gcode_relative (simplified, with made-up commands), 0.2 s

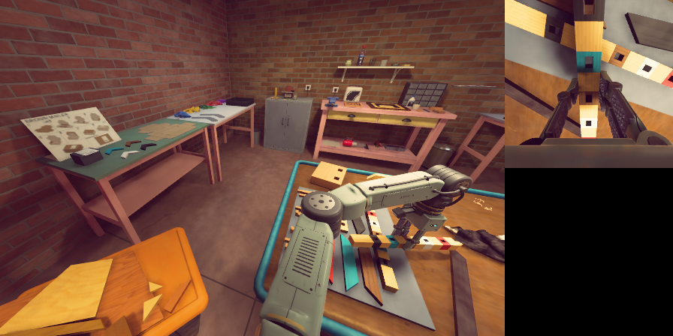R 675 -455 73, -3 2 -100, 99 10 -3, 31. Base. Head 7 31. Camera 245 11 584, 85 11 -52, 13 -99 0

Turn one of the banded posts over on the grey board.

G91 G1 X0.6 Y0.0 Z0.2 A0.0 B0.2 C-8.0 S0.3
